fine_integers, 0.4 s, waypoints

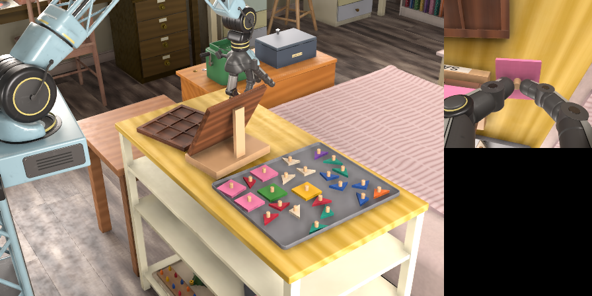R 762 254 114, 1 0 -100, 92 40 1, 6, tips 0 -17 176, 30 126 156, 0 12 178, -30 125 156. Base. Camera -34 -1352 983, 35 79 -51, 90 -43 -4
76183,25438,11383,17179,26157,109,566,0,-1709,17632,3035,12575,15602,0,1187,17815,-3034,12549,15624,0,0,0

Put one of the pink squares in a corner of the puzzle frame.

61347,26717,9547,17130,26305,47,0,0,-883,17332,3034,12764,15410,0,-35,17263,-3034,12828,15321,25,0,-1
